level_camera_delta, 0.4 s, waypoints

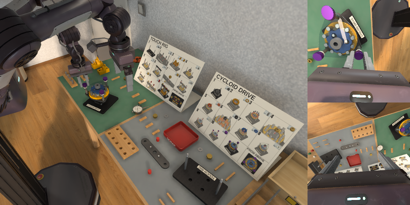R -109 469 629, 0 100 0, -45 0 89, 110. L -377 729 930, 0 100 0, -92 0 -39, 24. Base. Camera 869, 0 68 73, 100 0 0

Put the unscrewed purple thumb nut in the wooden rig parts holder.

R500500500500500500500 L500501499500392499476 B500500500
